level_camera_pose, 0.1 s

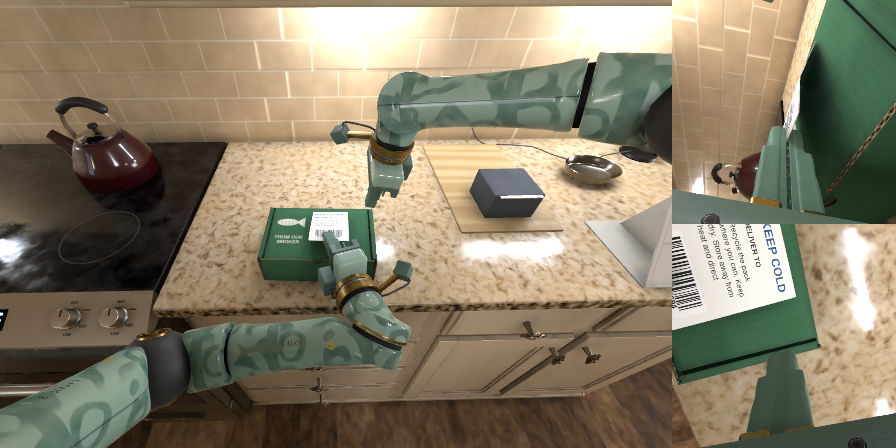R 70 376 432, -13 98 14, 3 -13 99, 0. L -13 408 356, -33 13 94, 1 99 -13, 0. Base. Head 0 46. Camera 513, 0 72 70, 100 0 0
R517594358487598514503487599000 L497602339467513594501599487000 B500500500 E500500

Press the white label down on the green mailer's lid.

R507596361487598515503486599000 L497605339467520592501598480000
